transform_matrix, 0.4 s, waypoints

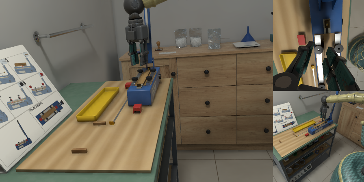R 841 -227 135, 0 0 -100, -99 12 0, 32. Base. Camera 331 887 353, 42 -87 -28, -91 -41 -10
matrix: -0.117 -0.993 0.000 0.841 -0.993 0.117 0.002 -0.227 -0.002 0.001 -1.000 0.135; gripper: 0.032
base: 0.000 0.000 0.000

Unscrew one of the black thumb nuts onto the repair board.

matrix: -0.362 -0.932 0.001 0.841 -0.932 0.362 0.003 -0.226 -0.003 0.001 -1.000 0.130
